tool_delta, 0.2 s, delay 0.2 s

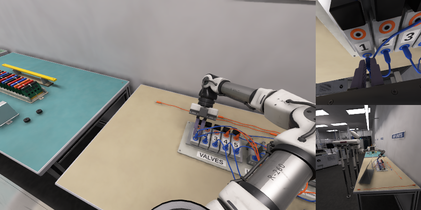R 173 515 369, -24 77 -59, 92 0 -39, 10. Base. Camera 593, 0 69 73, 100 0 0

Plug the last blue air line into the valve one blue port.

R504500504500500500490 B500500500
